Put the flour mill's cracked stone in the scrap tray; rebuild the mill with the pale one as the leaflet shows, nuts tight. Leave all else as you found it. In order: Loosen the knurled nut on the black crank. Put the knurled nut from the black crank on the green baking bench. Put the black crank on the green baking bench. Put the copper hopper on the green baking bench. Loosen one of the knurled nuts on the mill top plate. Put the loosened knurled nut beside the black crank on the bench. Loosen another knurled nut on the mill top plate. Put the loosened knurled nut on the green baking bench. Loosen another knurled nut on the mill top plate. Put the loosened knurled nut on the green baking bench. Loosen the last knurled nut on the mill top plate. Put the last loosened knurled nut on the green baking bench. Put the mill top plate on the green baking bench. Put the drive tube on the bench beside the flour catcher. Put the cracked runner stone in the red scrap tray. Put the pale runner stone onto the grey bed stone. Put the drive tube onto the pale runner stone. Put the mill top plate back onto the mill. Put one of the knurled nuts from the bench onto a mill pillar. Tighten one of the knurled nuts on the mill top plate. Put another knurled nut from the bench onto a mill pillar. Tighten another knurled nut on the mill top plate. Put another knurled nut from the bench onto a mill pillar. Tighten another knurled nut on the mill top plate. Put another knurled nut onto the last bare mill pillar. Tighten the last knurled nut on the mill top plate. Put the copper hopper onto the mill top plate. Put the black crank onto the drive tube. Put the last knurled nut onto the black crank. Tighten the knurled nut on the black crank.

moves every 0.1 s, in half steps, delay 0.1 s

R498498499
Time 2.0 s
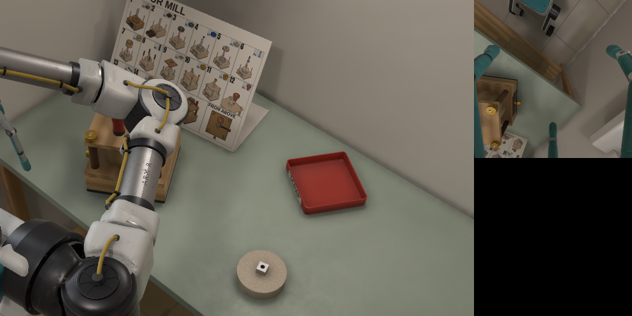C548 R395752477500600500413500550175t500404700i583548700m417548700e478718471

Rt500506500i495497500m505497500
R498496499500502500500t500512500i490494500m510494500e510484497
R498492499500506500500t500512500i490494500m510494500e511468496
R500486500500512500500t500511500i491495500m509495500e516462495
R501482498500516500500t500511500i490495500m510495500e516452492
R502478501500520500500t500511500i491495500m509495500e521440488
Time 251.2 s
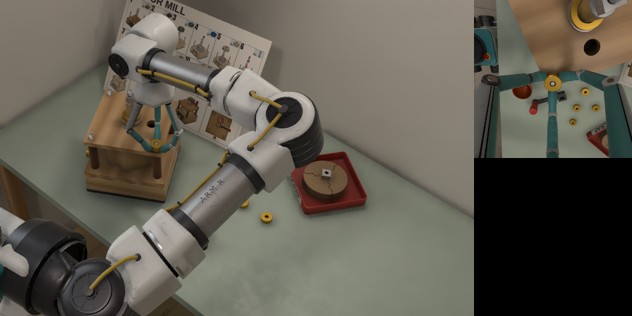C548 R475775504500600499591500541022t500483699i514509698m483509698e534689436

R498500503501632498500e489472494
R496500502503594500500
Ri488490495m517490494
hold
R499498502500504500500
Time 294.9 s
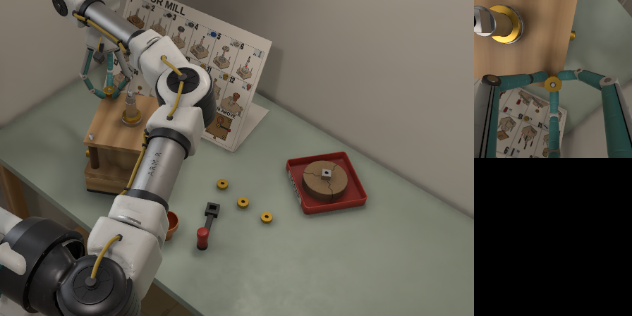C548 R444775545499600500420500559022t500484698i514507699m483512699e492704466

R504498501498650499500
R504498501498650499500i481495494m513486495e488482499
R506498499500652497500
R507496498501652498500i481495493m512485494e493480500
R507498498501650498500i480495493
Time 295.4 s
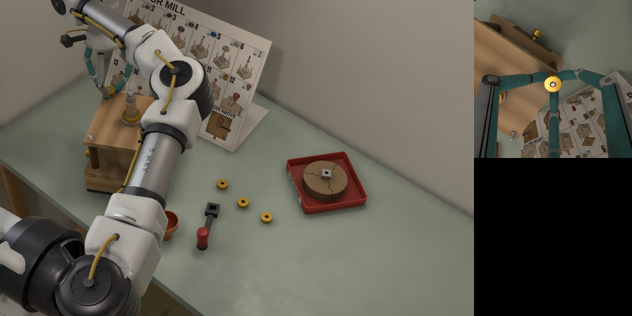C548 R444775546500600500519500598022t500484698i514507699m484512699e491700466

R508498496500650500500e492478497
R508498496500650500500e490478497
R508498493500650500500e490478497
R506498492500650500500e487478498
R506498492498650499500
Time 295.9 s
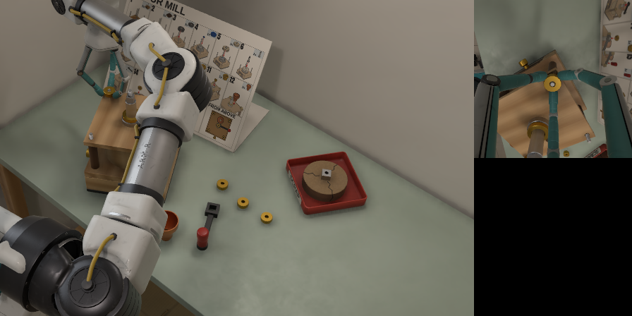C548 R444775547500600500597500526022t500483699i514507699m483510698e489695465

R504496491498642499500
R503498490500600500500
R502498491500552500500e491490498
Ri481497494m512488495
hold
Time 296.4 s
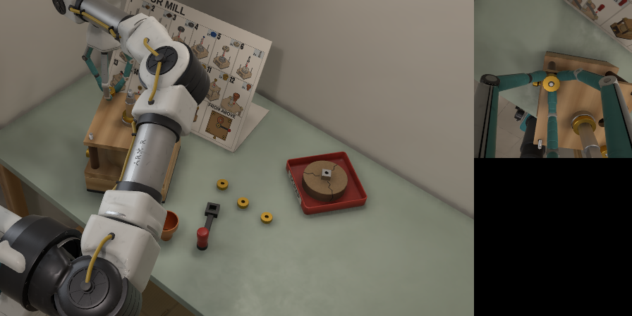C548 R445775547500600501587500451022t500482699i513506699m482509698e487691464

hold
hold
R501496496500500500500
hold
Rt501512496i484496494m514490494
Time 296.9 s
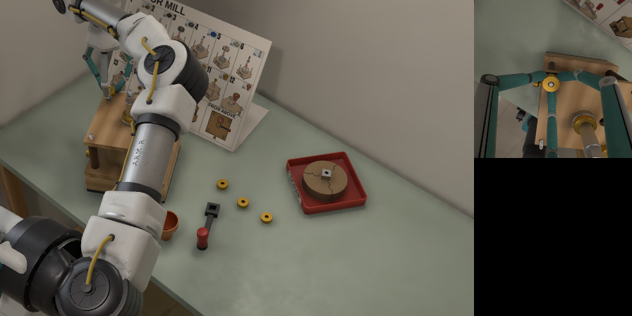C548 R445775547500600501587500450022t500482699i511507699m481508699e487690464

R499498494
R500498497500500500500t501513496m516491494
hold
hold
Ri486494495m517490494
hold
R500498497500500500500
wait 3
R498498493t500507498i492496497m511494497
R497496490498492499500t500501500i499499500m502499500
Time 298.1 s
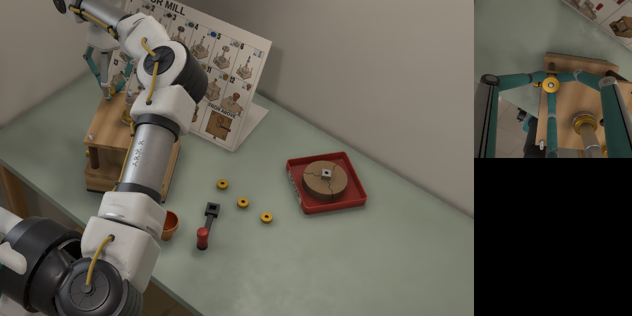C548 R445775547500600501586501449022t500482699i511507699m481509699e486691464

R497496488498450499500t500499500i500501500m499500500
R497498490498402499500t500499500i500501500m498501500e511522506
R498498493500368500500t500500499i500501499m497502500
R498498496500354500500t500499499i500501499m497502500e512532507
R498498496500350500500t500497499i506503499m497503500
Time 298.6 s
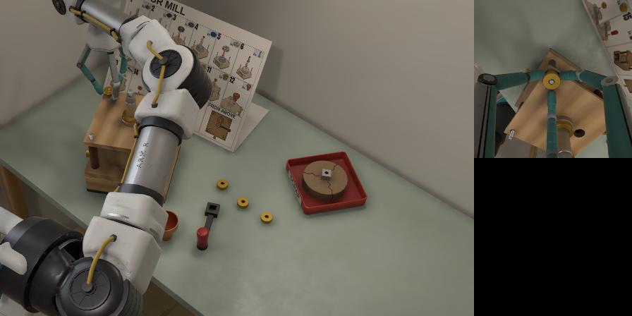C548 R445775546500600500600500503029t500478699i515510699m479510699e488693464

R497498498500350500500t500495500i508503499m499502500e505526506
R500498497500350500500t500497501i508503500m501501500
R498498499500352500500i503501501
R498498499500352500500i500500501m501501501e504526505
R498500499500350500500
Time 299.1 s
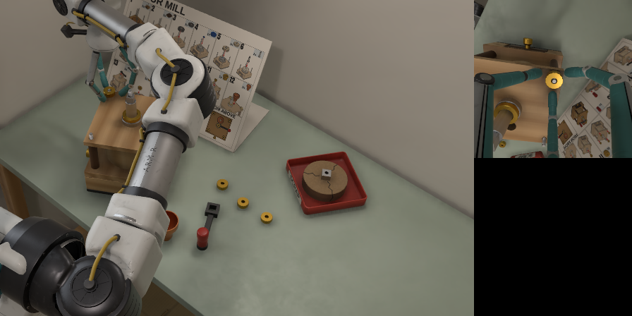C548 R445775546500600500541500591039t500474699i524513699m478512699e491698465

R498498499500350500500e498518506
R498500499500350500500
R498498499500350500500
R497498498501350498500e498518506
R497498498501352498500
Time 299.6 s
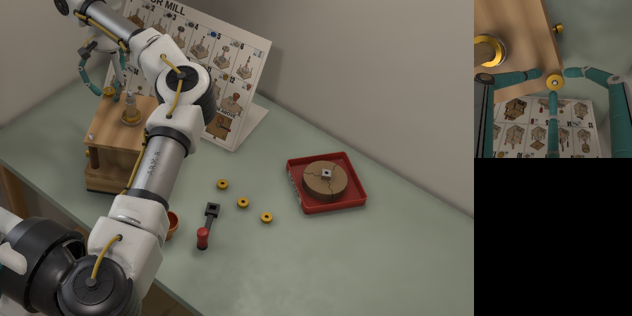C548 R445775546500600500435500576039t500474699i523513700m478513700e492703466

R497498498501352498500
R498498499500350500500e499520504
R498498499500350500500
R498498499500350500500e498512503
R497498498500350500500
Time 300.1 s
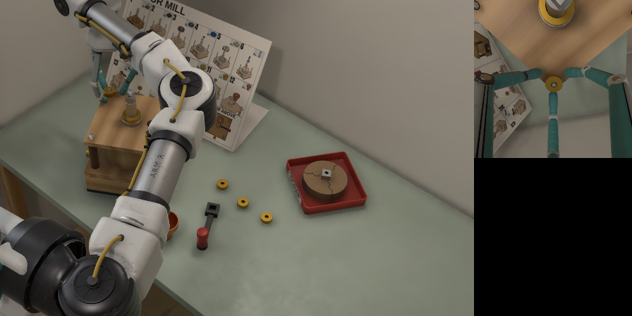C548 R445775546500600500403500475039t500474699i523513700m478513700e493706467

R498498499501350498500e495508504
R498500499501358498500t500502500i498499500m503498499
R498498499500400500500t500508500i493496500m505497499
R497500498500454500500t500510500i491495500m505497500
R496498499500526500500t500505500i496497500m504498500
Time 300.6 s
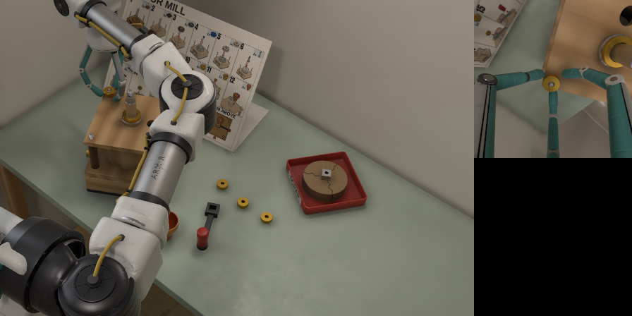C548 R445775546500600500466500406029t500480699i518511700m481511699e493708467

R497498498500584500500t500501500m501499500e497494500
R497498498500620500500t500507497i492495496m509493496
R498498499500632500500t500515495i483491493m517488493
R498498499500636500500t500519493i477488490m523484490e494488501
R498498499500636500500t500512496i485493495m515488494
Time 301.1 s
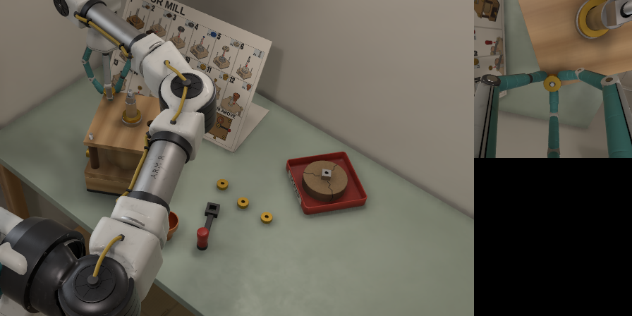C548 R445775546500600500415500448022t500483699i514507698m484512699e493708467

R500496500500638500500t500512496i484493494m515486493
R500498500500638500500t500514496i481492493m517482492e496490499
R500498500498638499500t500516495i478491492m519481491
R501496498498638499500i477490491m520480491
R503498500500638500500t500516494m520480490e496486499
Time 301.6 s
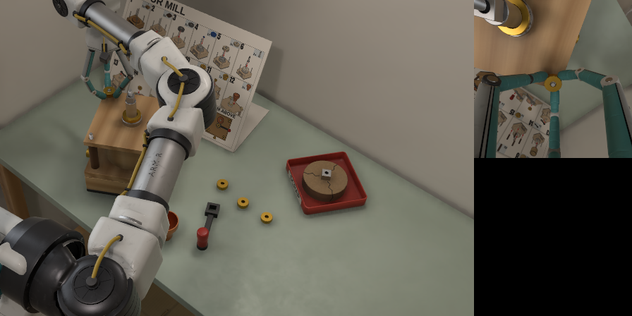C548 R444775545500600500411500546021t500484698i514507698m485512699e493705466

R503496500501638498500i477490491
R503496500501638498500
R506496499500638500500i476491491m519479491e493484500
R506498499500638500500
R507496498500638500500i475493491m517477491
